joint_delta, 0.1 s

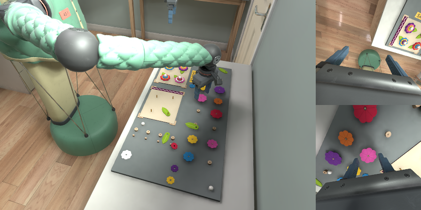R joints 104 38 -119 87 -78 71 84, 886 -244 50, 0 0 -100, -64 -77 0, 58. L joints 94 49 -84 119 -84 96 -110, 668 178 208, 0 0 -100, 0 -100 0, 110. Torso joints 581. Camera 839 -1006 739, -14 68 -72, 98 21 0

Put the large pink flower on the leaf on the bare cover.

R499501500502498498499500
